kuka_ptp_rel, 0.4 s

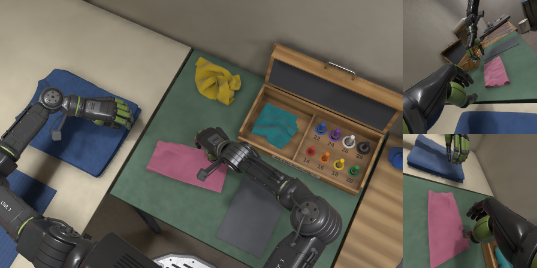R joints 102 11 -126 89 96 -16 18, 483 86 942, -5 11 -99, 49 87 7, 34, tips 15 22 124, 21 71 125, 4 71 125, -13 72 122, -28 74 109. L joints 19 71 -26 85 138 -64 -84, 440 347 962, 16 -44 -88, -35 81 -47, 27, tips 15 -26 124, 21 -68 125, 4 -68 125, -12 -68 122, -28 -69 109. Torso joints 473. Base. Camera 84 -174 2371, 29 19 -94, 45 -89 -4

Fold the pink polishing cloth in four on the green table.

R: PTP_REL {A1 -8.25, A2 -3.34, A3 10.76, A4 -7.24, A5 6.04, A6 -10.10, A7 -20.75}
R: GRIP(34.4)
L: PTP_REL {A1 0.40, A2 1.14, A3 0.73, A4 -1.57, A5 0.73, A6 -2.67, A7 -0.66}
